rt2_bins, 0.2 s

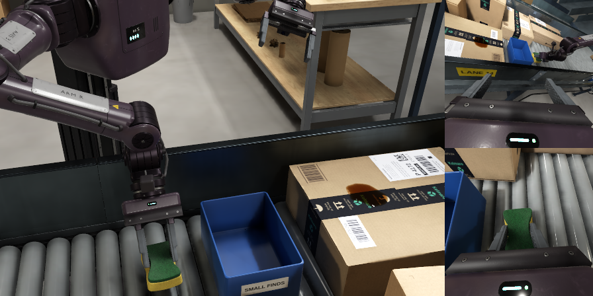R 456 -386 861, 47 -43 -77, -67 -74 0, 44. L 462 137 1120, 28 -82 -51, -81 -48 33, 110. Camera 895 -888 1537, -43 72 -54, 86 51 0

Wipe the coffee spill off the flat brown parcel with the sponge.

0 127 131 161 128 128 144 158 128 128 128 128 128 128 0
